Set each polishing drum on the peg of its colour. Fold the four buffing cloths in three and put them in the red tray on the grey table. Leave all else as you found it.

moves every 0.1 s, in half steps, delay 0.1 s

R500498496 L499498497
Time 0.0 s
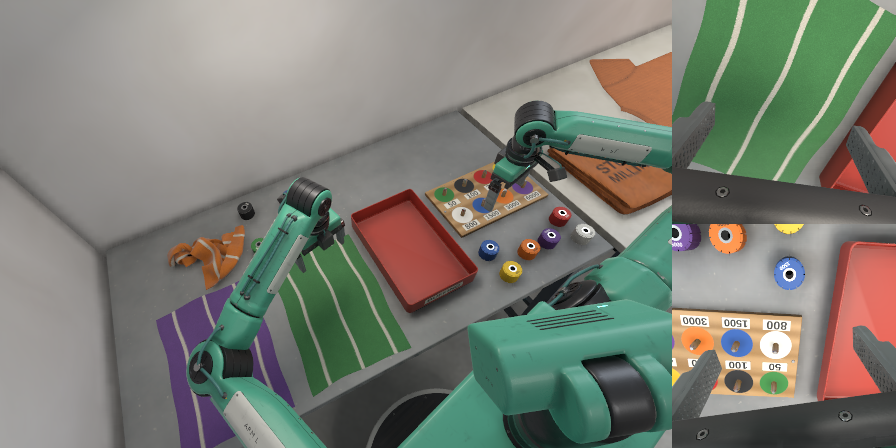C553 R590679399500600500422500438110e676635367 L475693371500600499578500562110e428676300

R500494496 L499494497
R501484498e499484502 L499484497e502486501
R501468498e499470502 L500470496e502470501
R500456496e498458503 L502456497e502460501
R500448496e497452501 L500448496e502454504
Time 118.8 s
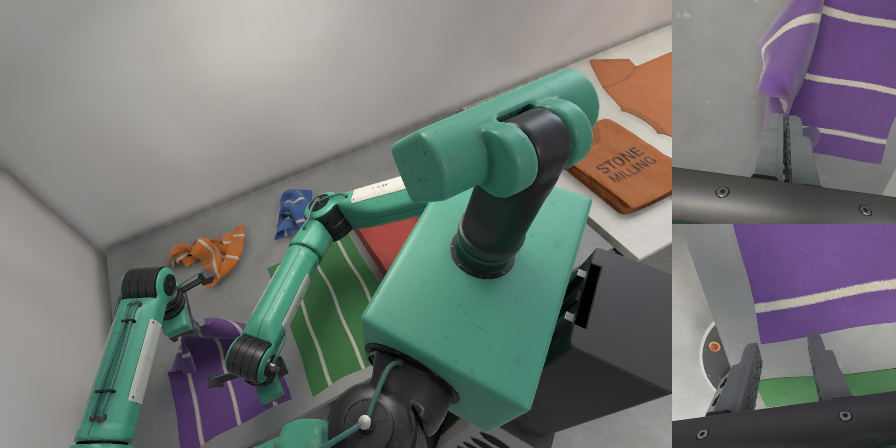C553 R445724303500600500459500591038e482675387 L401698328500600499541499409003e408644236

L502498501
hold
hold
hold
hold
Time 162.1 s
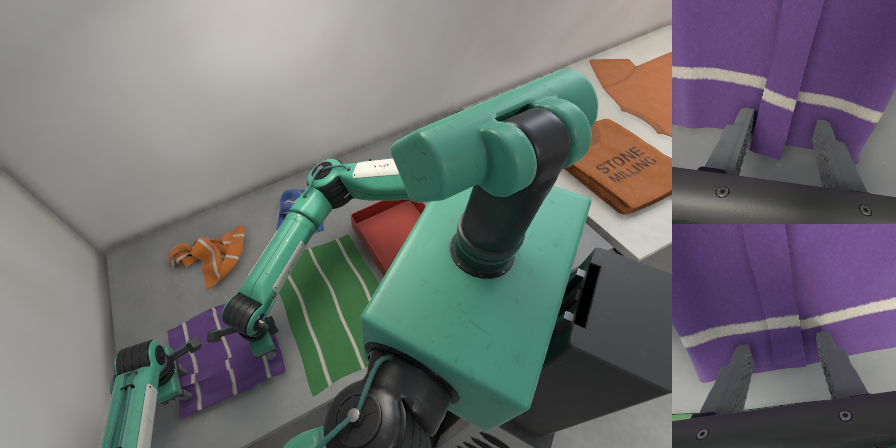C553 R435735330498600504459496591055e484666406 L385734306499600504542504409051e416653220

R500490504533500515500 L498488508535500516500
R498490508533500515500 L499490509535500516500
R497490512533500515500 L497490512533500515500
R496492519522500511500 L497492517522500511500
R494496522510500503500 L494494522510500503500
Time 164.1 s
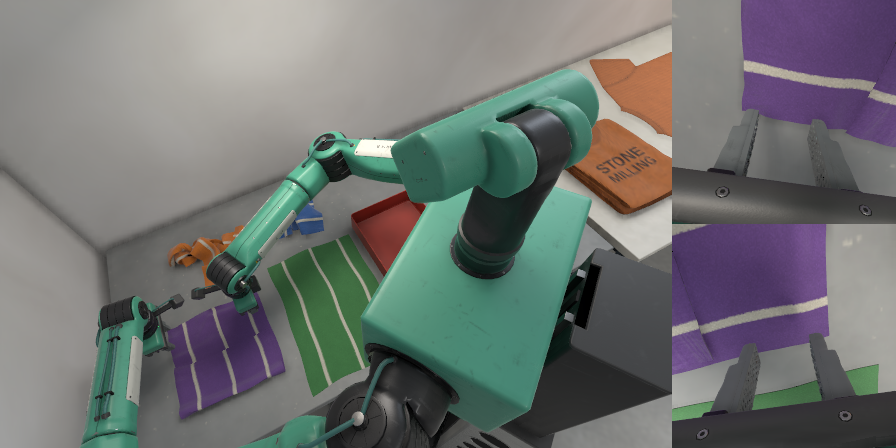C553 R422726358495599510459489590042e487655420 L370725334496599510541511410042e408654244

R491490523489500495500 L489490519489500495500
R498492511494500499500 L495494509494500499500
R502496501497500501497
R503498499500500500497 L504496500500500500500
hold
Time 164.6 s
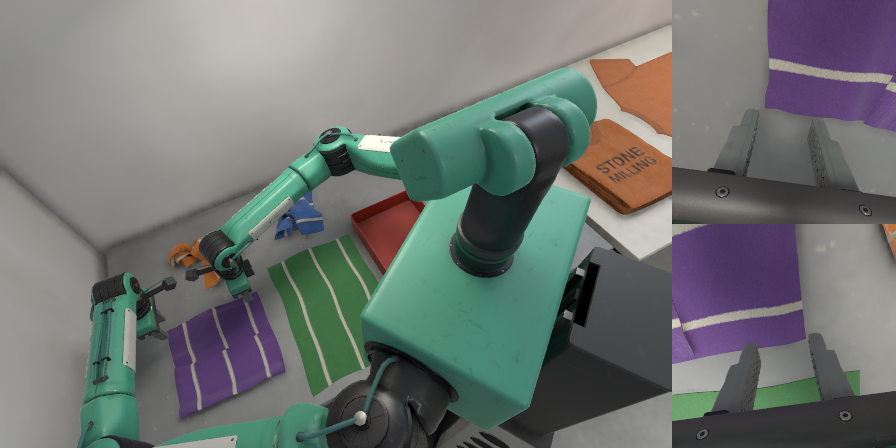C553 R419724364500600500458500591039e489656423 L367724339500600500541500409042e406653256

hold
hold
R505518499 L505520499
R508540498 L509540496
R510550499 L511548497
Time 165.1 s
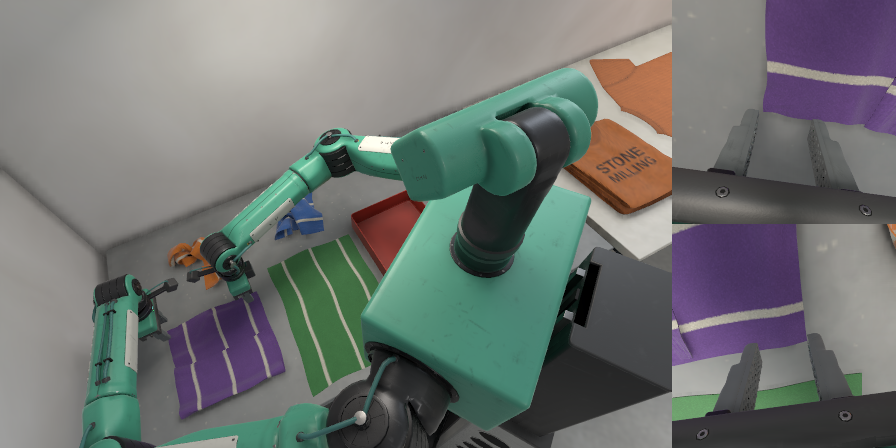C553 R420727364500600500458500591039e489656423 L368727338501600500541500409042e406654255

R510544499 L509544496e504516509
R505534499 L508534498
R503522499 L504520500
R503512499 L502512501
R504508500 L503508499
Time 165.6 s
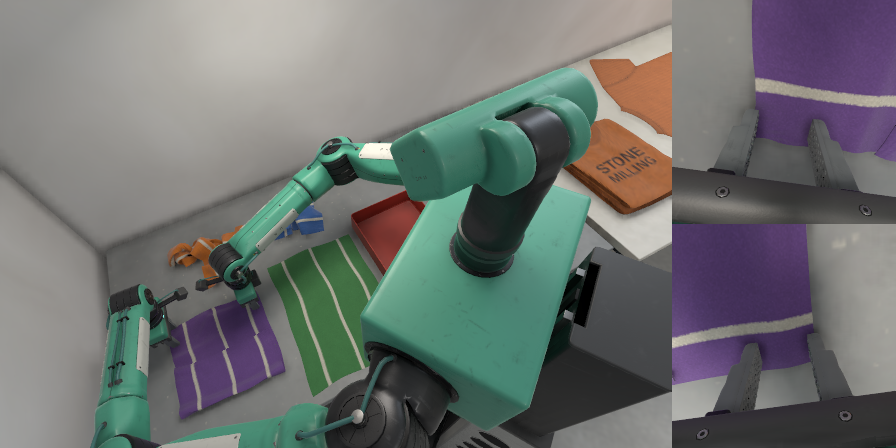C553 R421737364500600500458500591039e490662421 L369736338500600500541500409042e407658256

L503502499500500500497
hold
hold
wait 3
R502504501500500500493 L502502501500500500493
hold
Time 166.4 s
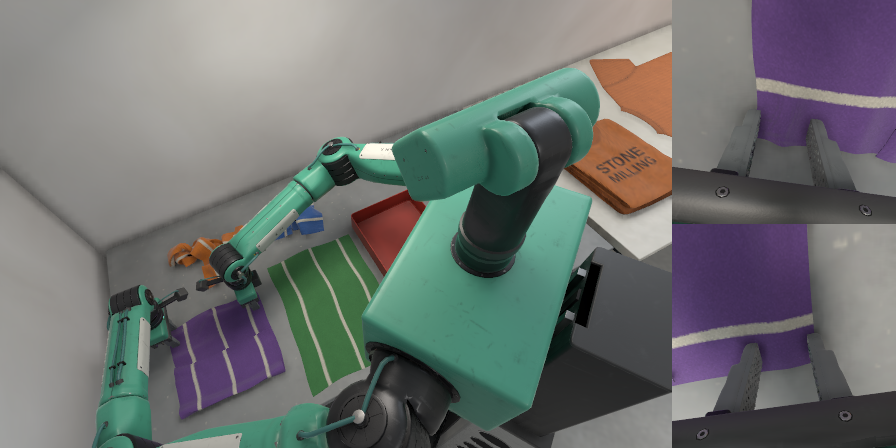C553 R421737364500600500458500591038e490662421 L369737338500600500542500409039e407658256

R503504502
hold
R503504502500500500493 L504502500500500500493
hold
hold
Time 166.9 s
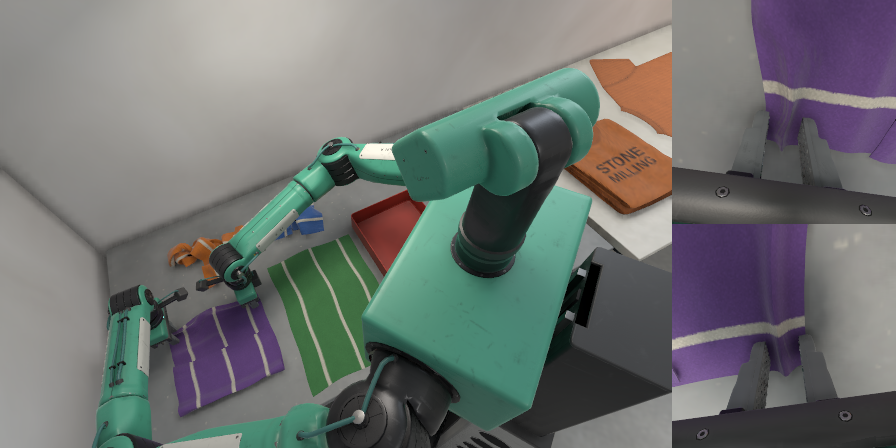C553 R421737363500600499458501591025e490662421 L369737338500600500542500409025e407658256

hold
R503504502502500501493 L503502499500500500493
hold
R503504502500500500500
hold
R503504502500500500493 L503502499500500500493
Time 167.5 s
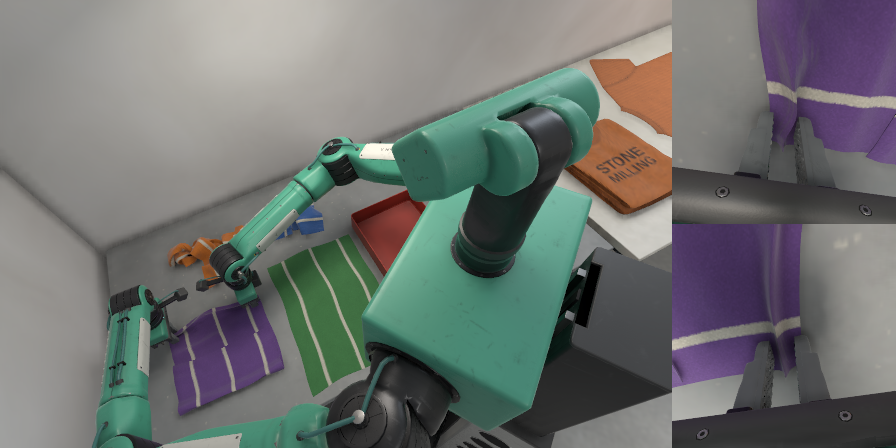C553 R421737363500600500458500591018e491662421 L369737338500600500542500409018e407658256

hold
hold
hold
R503504502500500500496 L504502500500500500496
hold
hold
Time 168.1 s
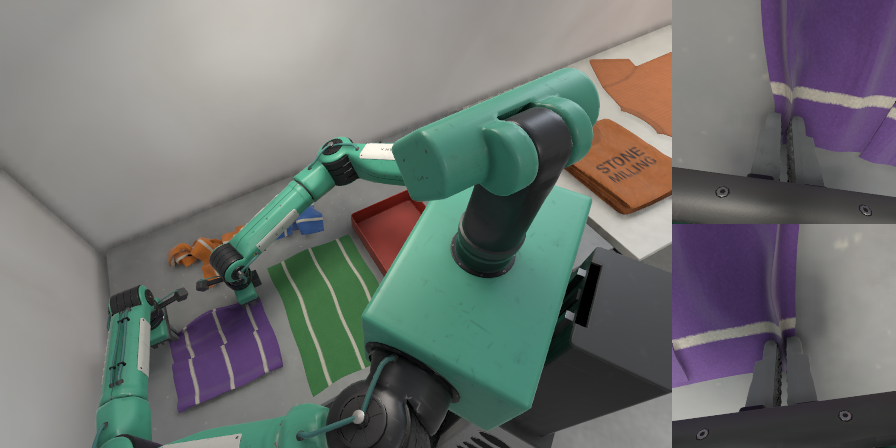C553 R421737363500600499458500591006e491662421 L369737338500600500542500409006e407658256

hold
R503504502500500500495 L503502499500500500495
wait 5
R505494499 L505494496
R507484492 L507484492
R508472486 L508472486
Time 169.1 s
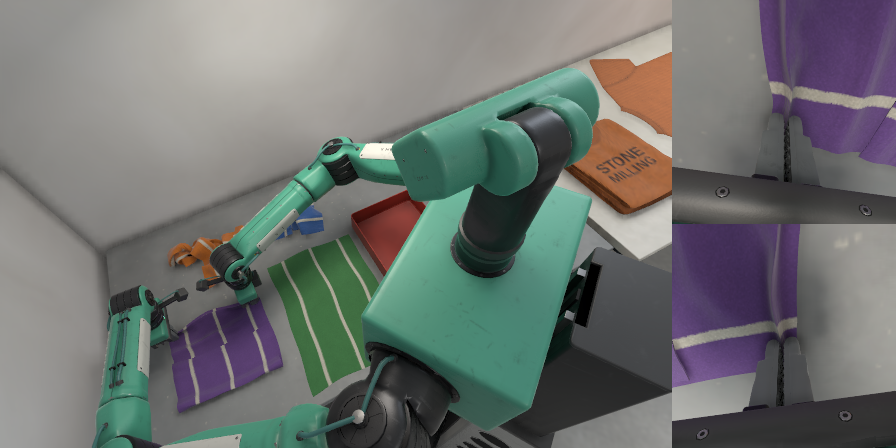C553 R421736363500600499458500591002e491662421 L369736337500600500542500409002e407658255

R511466481 L511466481
R515464476 L513466478
R518464471 L514468473
R519468465 L517470468
R522472460e489500484 L518472462
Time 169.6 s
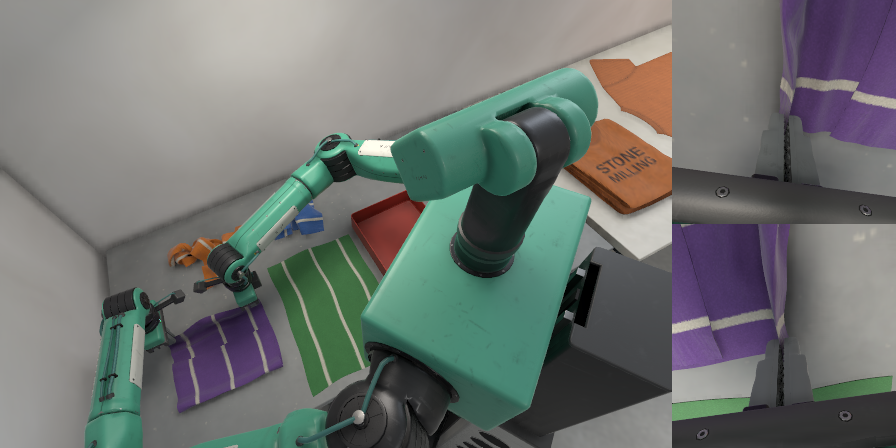C553 R423728358499600499458500591002e489659421 L371729332500600500542500409002e407655248

R524476453e487504478 L521476457
R526484450 L524484453
R527492448500500500500 L524492453
R526502450 L523500455
R525510452 L521508457
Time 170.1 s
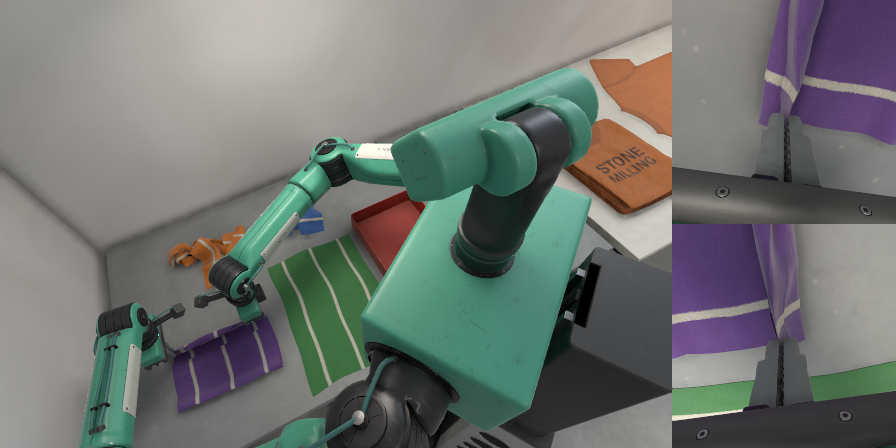C553 R429723345500600500458500591002e487659417 L377724321500600501542501409002e410652235

R521518457 L520516459
R520522463 L517520464e508496475
R517524468 L515522472
R514526473 L513522478
R512526479 L511522481
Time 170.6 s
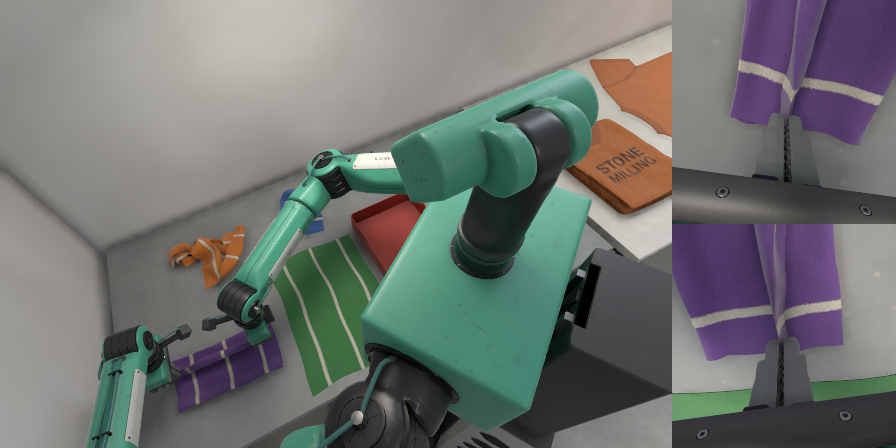C553 R434728333500600500458500591002e485663410 L381729310500600500542500409002e413651226

R509522485 L509518485
R506518490500500500540 L508516491499502502540
R506510494500500500540 L505508496499502502540
R505502499500500500539 L503502499500500500533
hold
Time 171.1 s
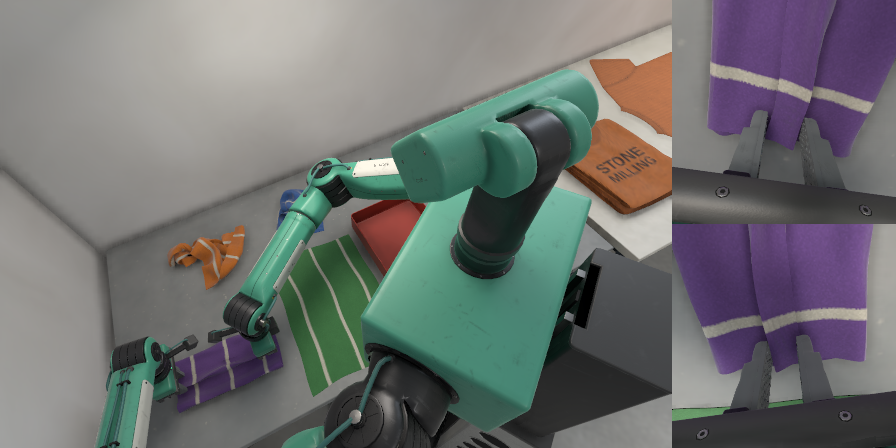C553 R436734329500600500458500591032e485666407 L383734307500600500541500409039e415652223

hold
hold
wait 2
R492496493485500493505 L506496494485500493505
R486494484472500488500 L508494486471500487500
R489494487466500486500 L509492489466500486500
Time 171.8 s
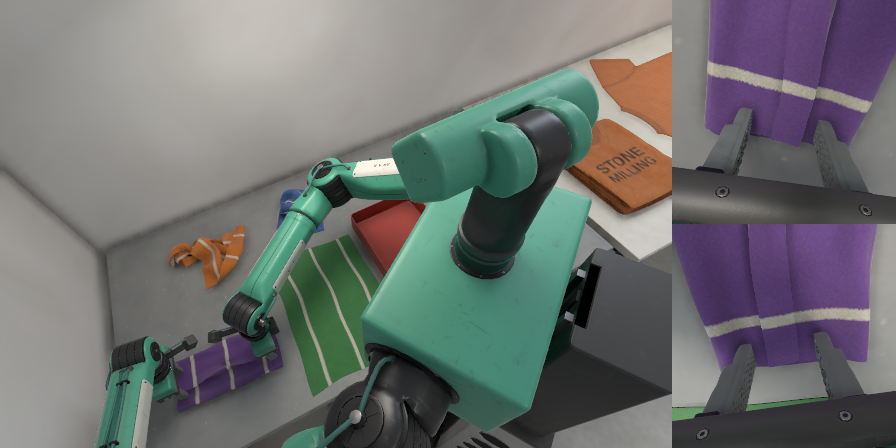C553 R436734329502600496458505591053e485667407 L383734306502600496541496409055e414652225

R501492491466500486500 L508490491466500486500
R507492492467500485500 L507490492467500485500
R507492492471500487500 L507492492471500487500
R505496496483500494500 L508494486479500492500
R504498498494500499500 L511492481487500494500
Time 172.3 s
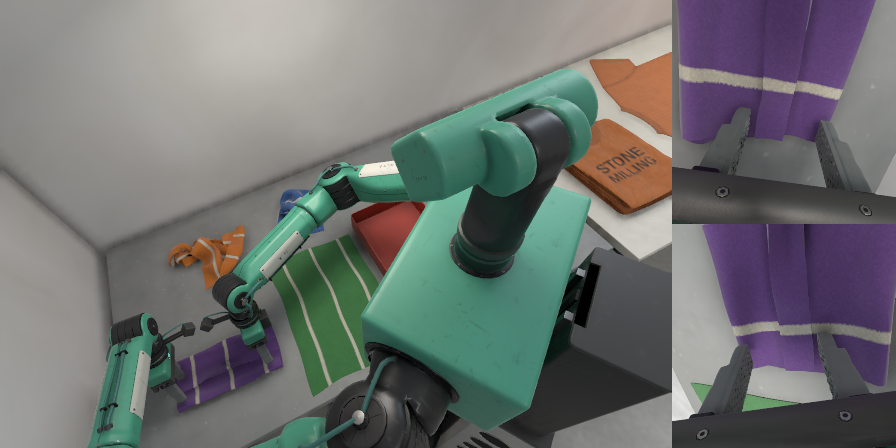C553 R434732326515593467461537585054e490674410 L384732303516593467539464415055e409653239

L512490477
L511486478
R507498492497500498500 L512482479
R509496485495500497500 L515480476
R511490481497500498500 L516482470505500503500
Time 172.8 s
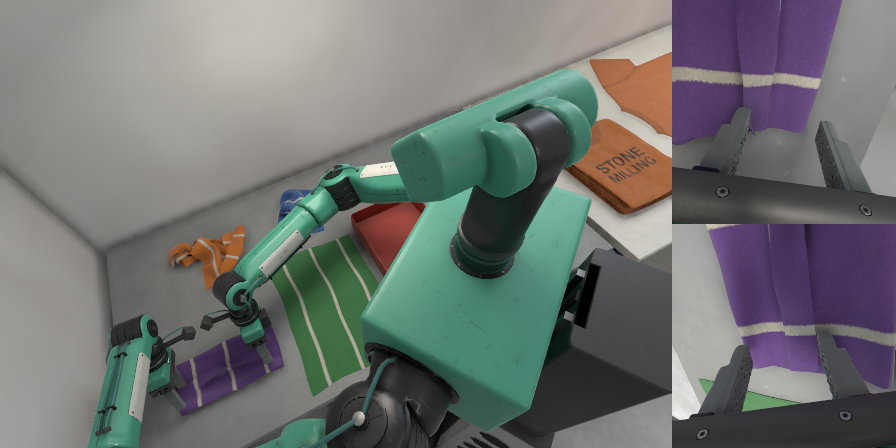C553 R435732325517591463462540583054e491675410 L387730298518591462537458417055e410652236

R513486478 L517484464510500506500
R515482476 L520488459516500508500
R515482476 L521490461523500509496
R515482472505500503500 L511488481523500509500
R518486466510500506500 L498486503518500509494
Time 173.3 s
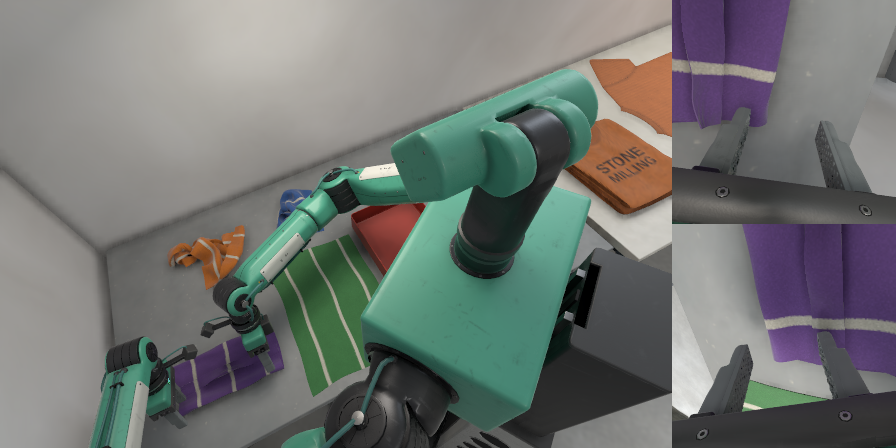C553 R438729319518591462462542583054e490675408 L391726288512596473540470413054e416648219

R521488461516500508500 L490484517516500508500
R520492463523500512493 L491484518516500508496e505488489
R511490478528500515500 L492482516516500508500
R502486501533500515489 L492482516516500508496
R498484515533500515500 L494482517516500508500
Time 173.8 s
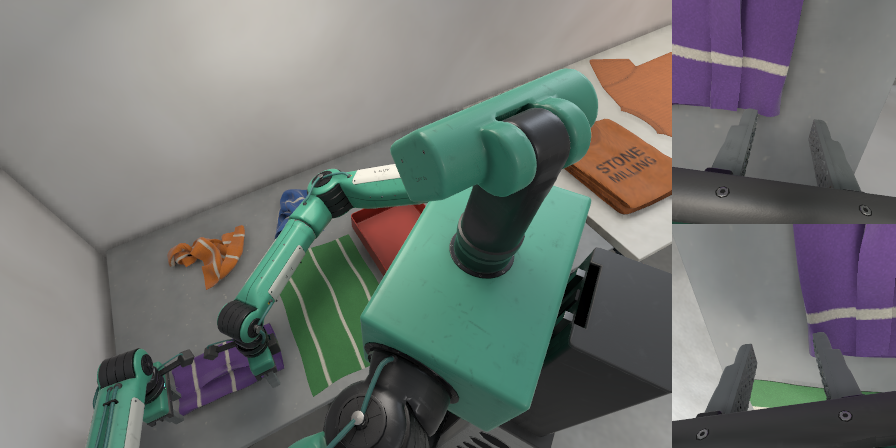C553 R442726310509597479459523588047e484669401 L389723291505599489541488410044e419645213

R498484515531500514500 L493484515516500508500
R498490511520502510500 L497488510
hold
R502498501
hold
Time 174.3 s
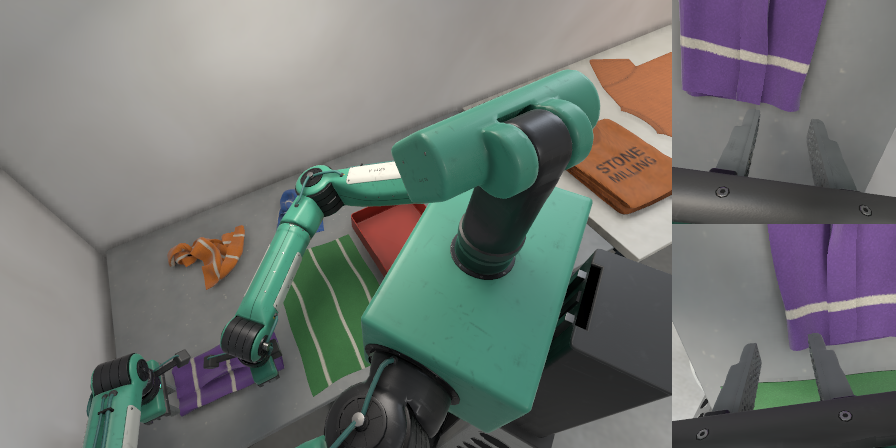C553 R441724312499600500459500591040e479661396 L387720294500600500541500409040e420644210

hold
hold
hold
R504500498 L503498499
hold
hold
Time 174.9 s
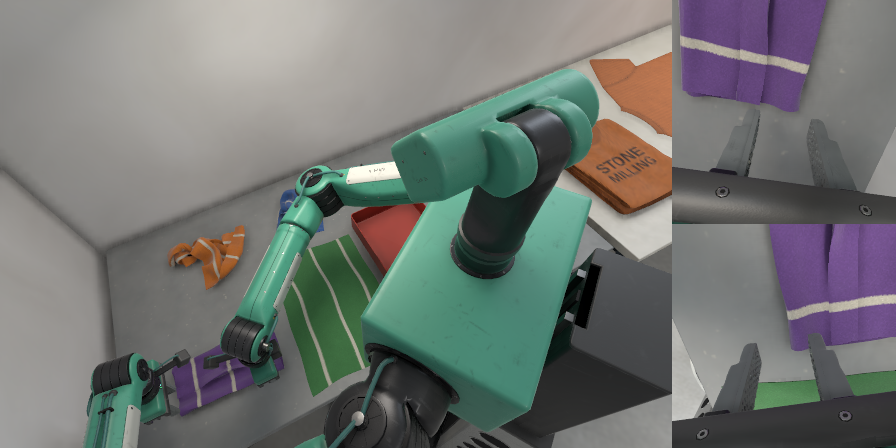C553 R441724312500600500459500591040e479661396 L387720294500600499541499409040e420644210

hold
R504496505500490500500 L506498506502500501503
R505494508500482500500 L508500510502500501505
R505494510500474500500 L511500516500500500500
R506494513500468500500 L514500520500500500503
R507494516500466500500 L513502522
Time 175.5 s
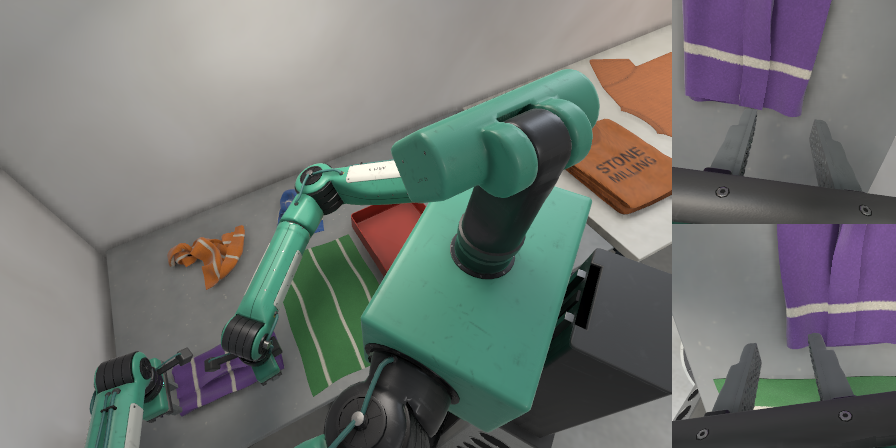C553 R441723313500600500448500585040e479660397 L388720295500600500541500409045e420644210

R508494514500466500500 L514502520
R508494514501466498500 L514502520
R509494512500466500500 L514502520500500500504
R506492513500466500500 L516504519
R506492513500466500500 L517504518
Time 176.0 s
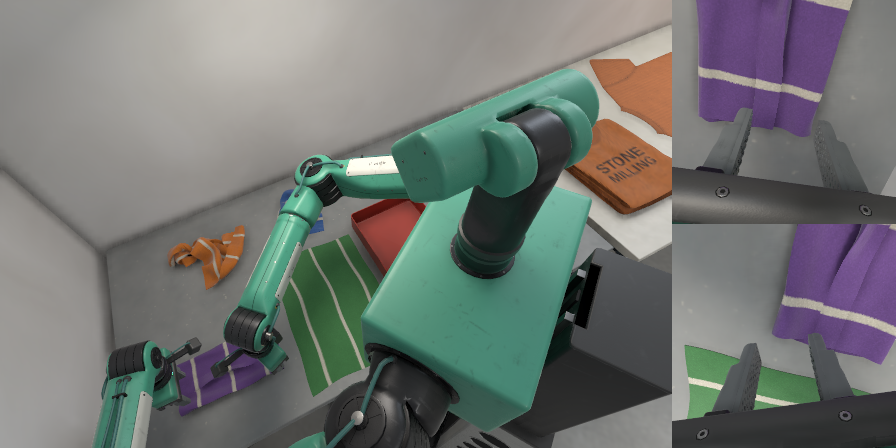C553 R442722317500600500424500564040e479657401 L391722301500600500541500409052e418646214

R508494514500466500500 L517504518
R508494514502466501500 L517504518
R508494514502466501500 L520504517
R508494514500466500500 L519504514500500500503
R508494514500466500500 L519504514
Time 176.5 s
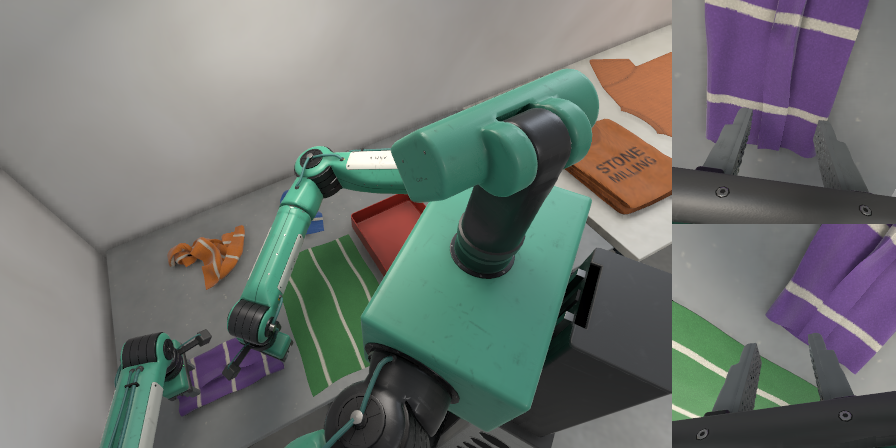C553 R444721320499600500407499537040e479653405 L396723306500600500541500409052e417648217

R506494513500466500500 L521504515
R506492513501466498500 L521506515
R508492514501466498500 L521506512
R509494512500466500500e504498512 L521504512
R508494514500466500500 L521504512e494502513
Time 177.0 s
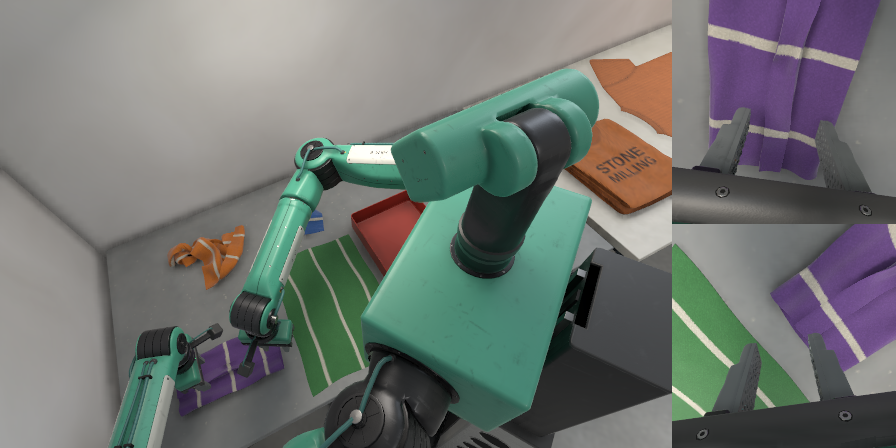C553 R445719324500600500400500505040e480650408 L400725309500600500541500409055e416650220

R506494513500466500500 L521506512
R506494513500466500500 L521504512
R508494514500466500500 L522506513
R508492514500466500500 L521506512
R505494510500474500500 L521506512
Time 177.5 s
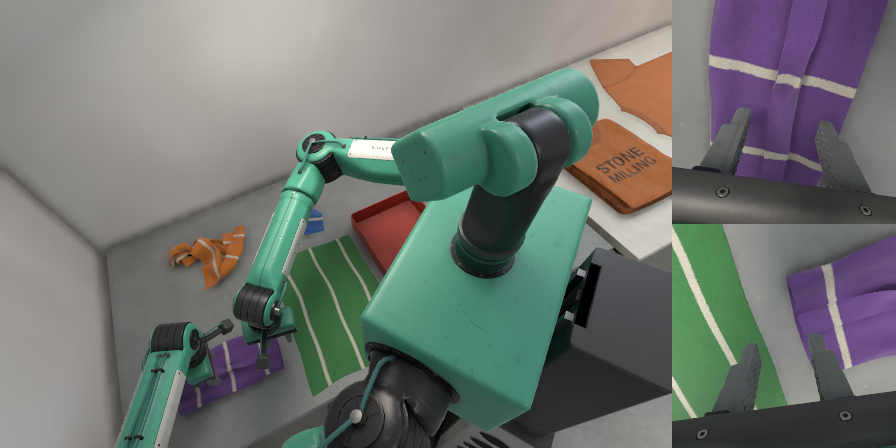C553 R446718327500600500404500472040e481648412 L405727313500600500542500409055e415651223

R506496506500482500500 L521504512
R505498503 L518504509
L513502506
R502498501500500500500 L507500504
hold
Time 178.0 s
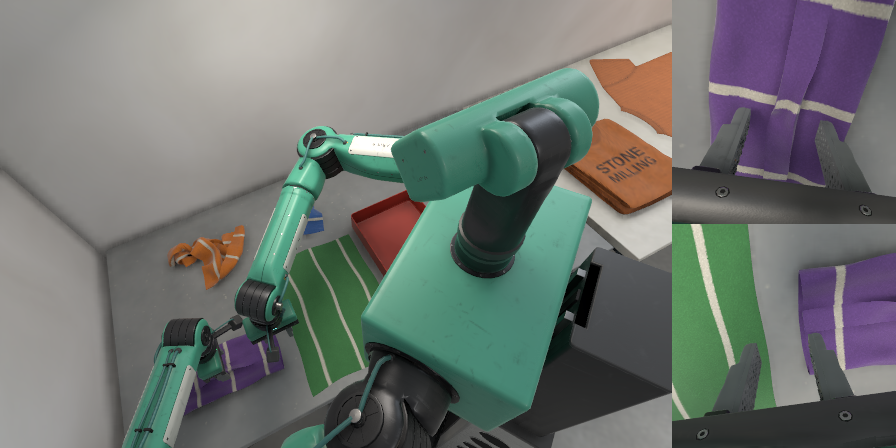C553 R447718329500600500409500459040e481646413 L410729315500600500541500409055e414653225

hold
hold
hold
L508500498487500494500
L514504497476500490500
L512508500471500487500
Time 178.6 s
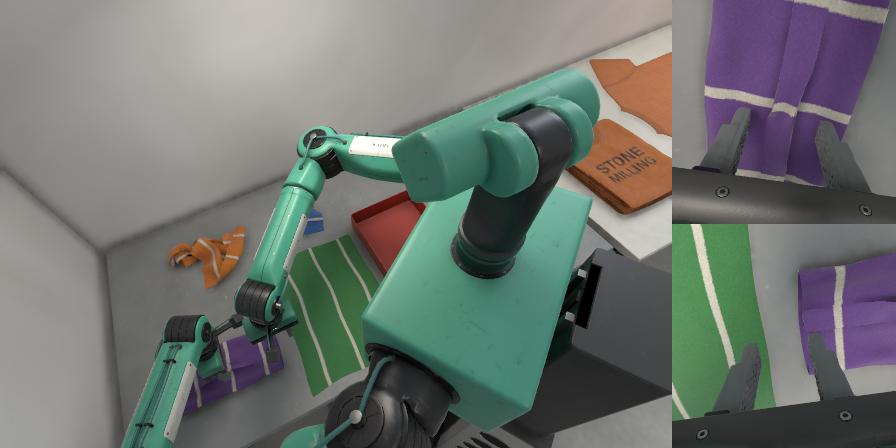C553 R447717329500600500409500459040e481646413 L411729315503600494541493409055e413654227

L508510498471500487500
L506508494472500488500
L506504494474500489500
L506502490481500493500
L507500488489500495500
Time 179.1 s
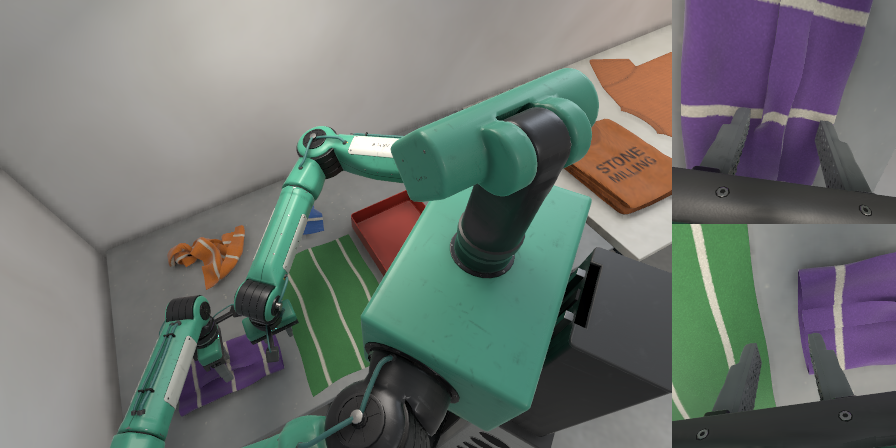C553 R447717329500600500409500459040e481646413 L412732314515594469539466414055e410656240

L508498486489500495500
L509496489489500495500
L508490491492500498500
L505486491
L506484490
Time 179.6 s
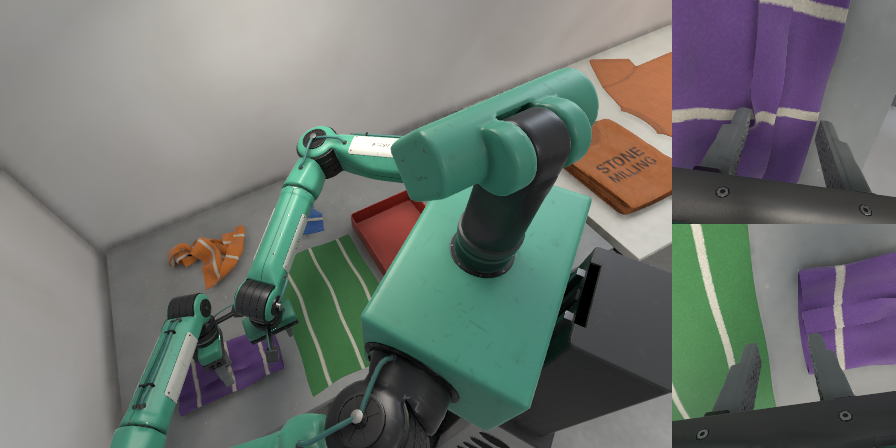C553 R447717329500600500409500459040e481646413 L413731311518590461538457418055e409657243

L510482487
L510484483
L511486481e500486484
L512490477
L513496478
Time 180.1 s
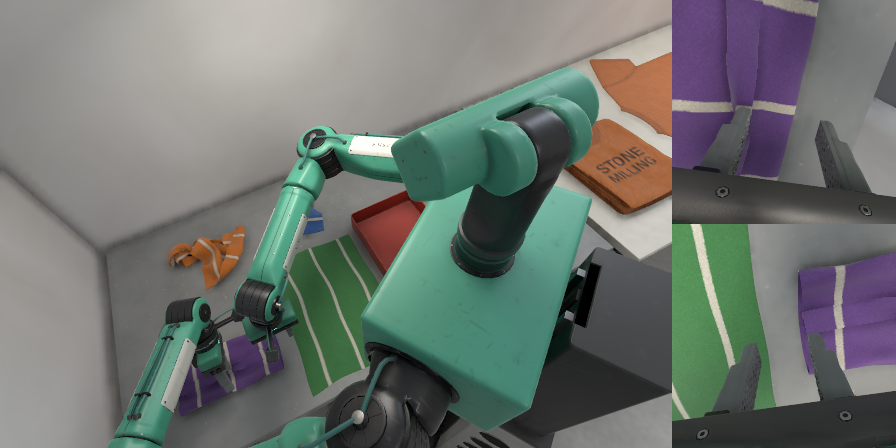C553 R447717329500600500409500459040e481646413 L415727306518591462538458418055e409654238

L509500485
hold
hold
hold
hold
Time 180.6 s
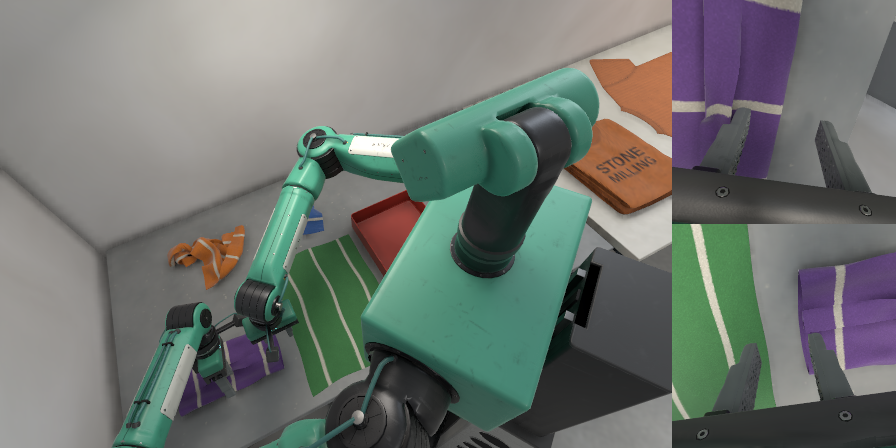C553 R447717329500600500409500459040e481646413 L416727304518591461538458418055e410653235

L501498505507500504495
L497498512515500507485
L494498517520500510500
L490498520526500511491
L491498523528500512500
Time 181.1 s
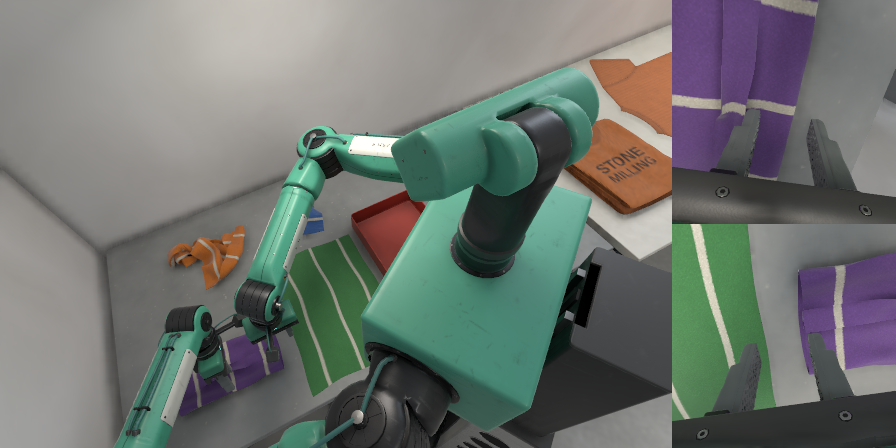C553 R447717329500600500409500459040e481646413 L415728307513595472540469413031e411653233

L491496523529500513490
L489498526529500513500
L488500528528500512500
L489506530518500509500
L490510529509500505500
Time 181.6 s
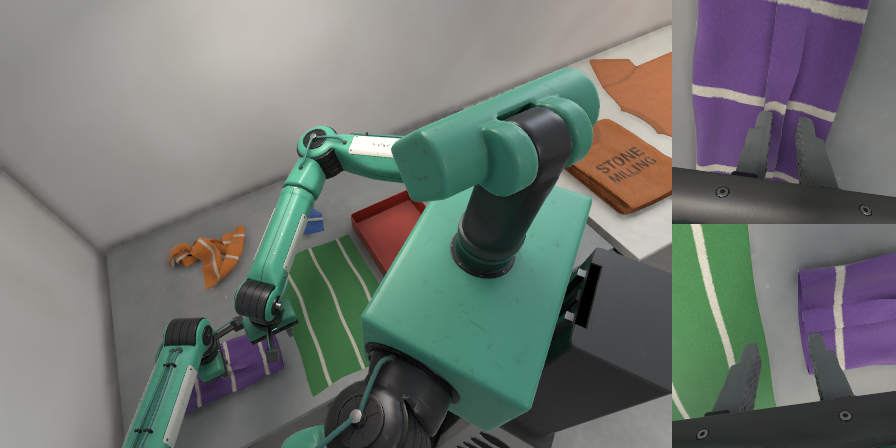C553 R447717329500600500409500459040e481646413 L411728314501600498542498409021e414653225

L496508519
L500502507502500501500
hold
hold
L504504500
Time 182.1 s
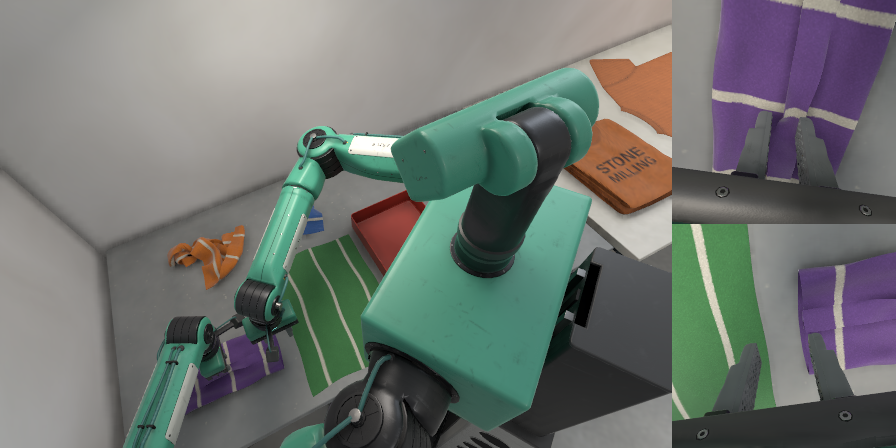C553 R447717329500600500409500459040e481646413 L410730317500600500542500409021e414654226

L505512503
L507514504
L508514502
L506514501
L506514501500500500492
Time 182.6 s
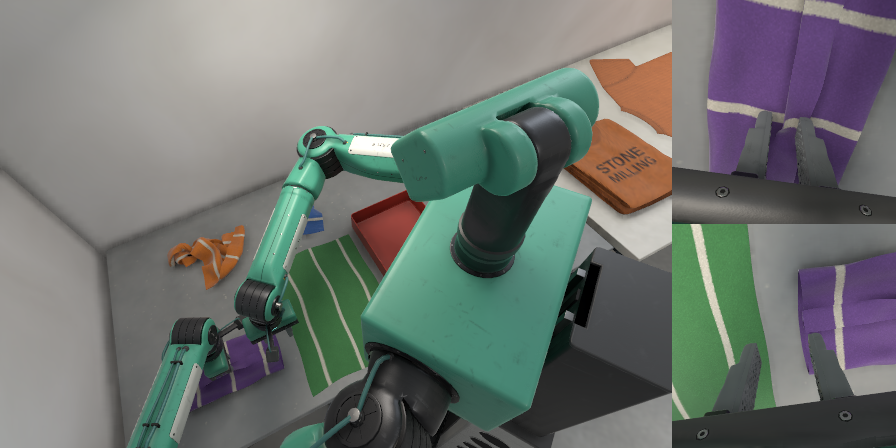C553 R447717329500600500409500459040e481646413 L411733317500600500542500409021e414655227

L508508498
L508502495500500500491
L504498493
L504496493500500500495
L506496494
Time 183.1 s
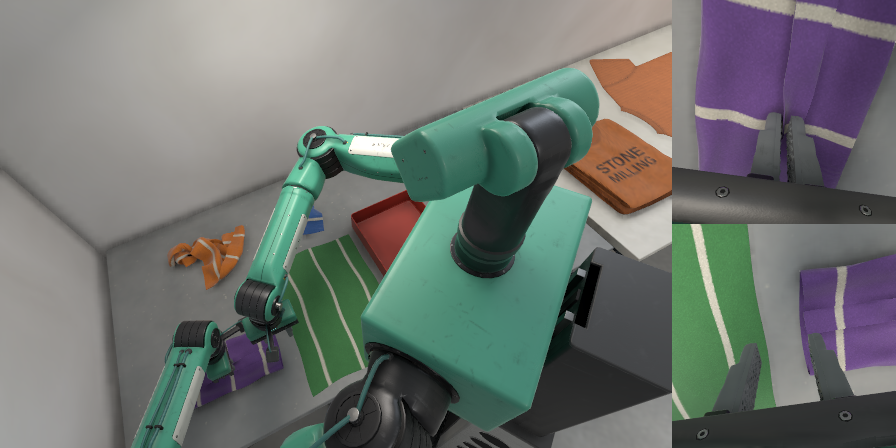C553 R447717329500600500409500459040e481646413 L412735316500600500542500409002e414656226

L506498494
hold
hold
L503498499
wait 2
L503490499505500503500
L504482498510500506500
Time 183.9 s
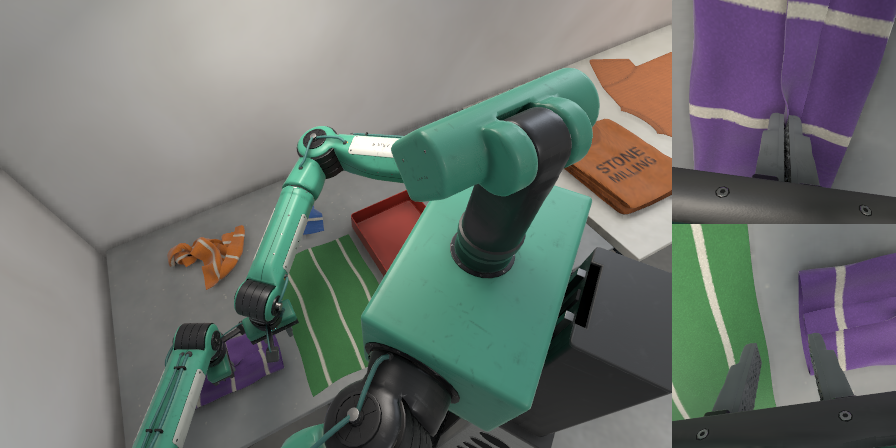C553 R447717329500600500409500459040e481646413 L413735315501600500541500409002e415656225

L506478494518500509500
L506478490524500510500
L508482486528500512500
L510486483529500513500
L511492481529500513500
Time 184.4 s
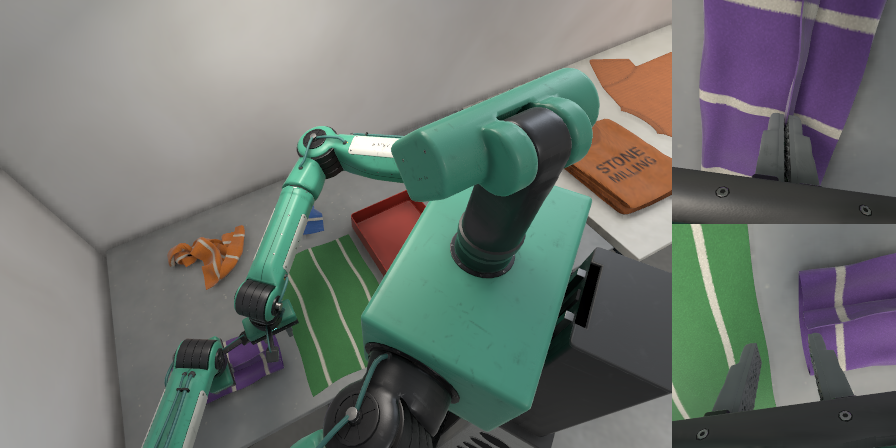C553 R447717329500600500409500459040e481646413 L414730313492598518541519411002e420653213

L512496479529500513500
L512502479528500512500
L511504481525500513500
L508506486522500511500
L506506490518500509500
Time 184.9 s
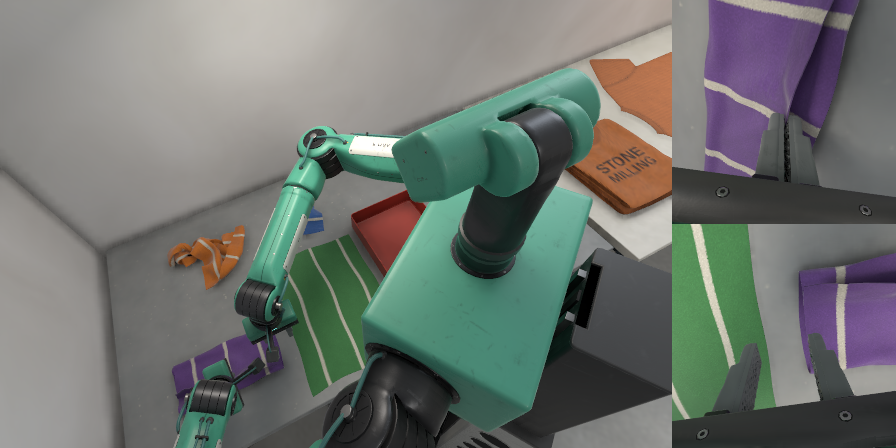C553 R447717329500600500409500459040e481646413 L416730307481589542537546419002e431648198

L505504496511500505500
hold
hold
hold
L503498499
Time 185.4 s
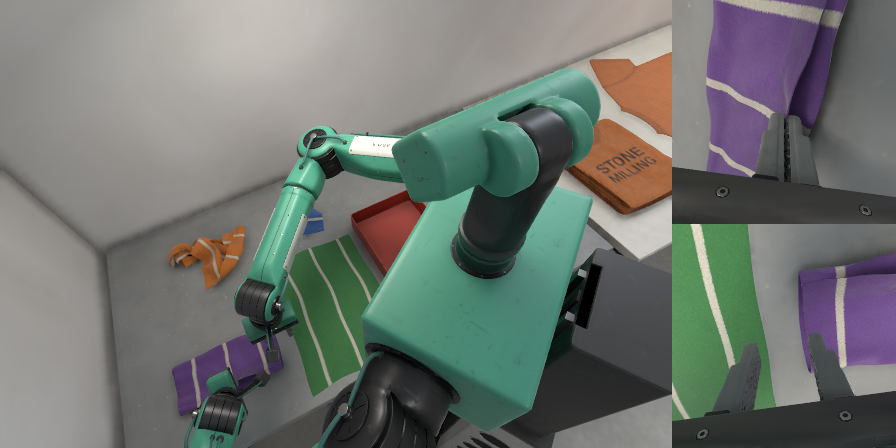C553 R447717329500600500409500459040e481646413 L417731306478584550535554424002e434647194

hold
L503496499500500500515
L502494501500500500512
L505490496500500500514
L512486484
L511486481
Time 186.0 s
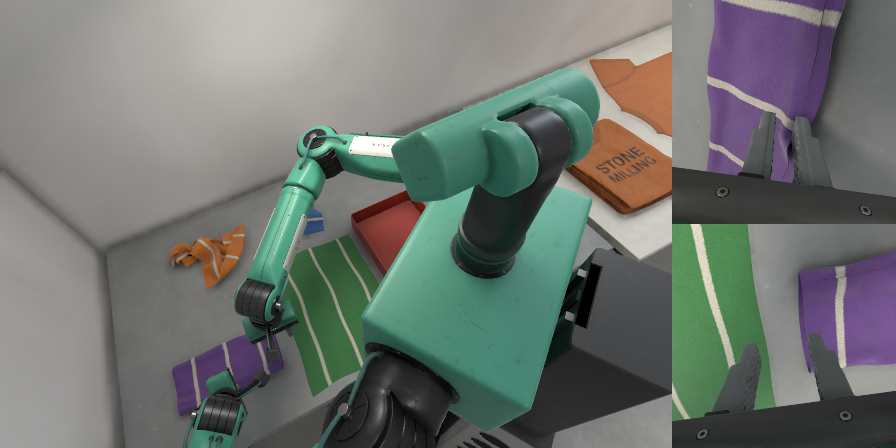C553 R447718329500600500409500459040e481646413 L417730305478584549535554424018e434646194

hold
L503496499
hold
hold
hold
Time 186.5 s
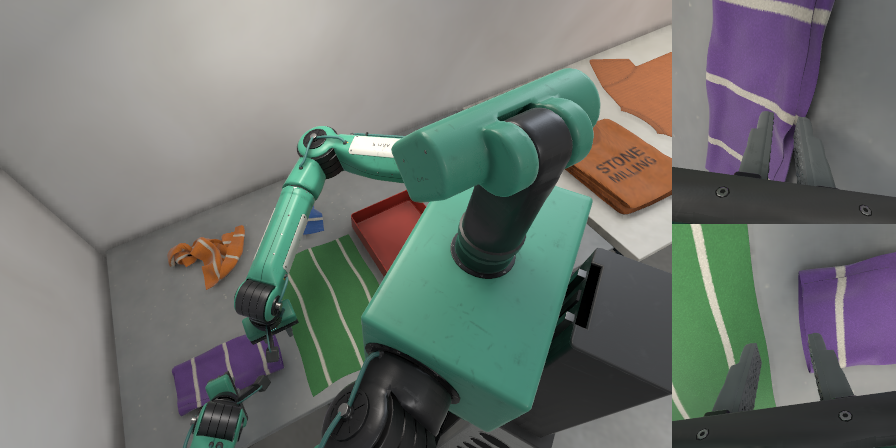C553 R447718329500600500409500459040e481646413 L418729303478584550535554424018e436644192

hold
L504480493498498499503
L500464488495494497507
L486468489491484492500
L475482494485476486503
L469490497484474483500
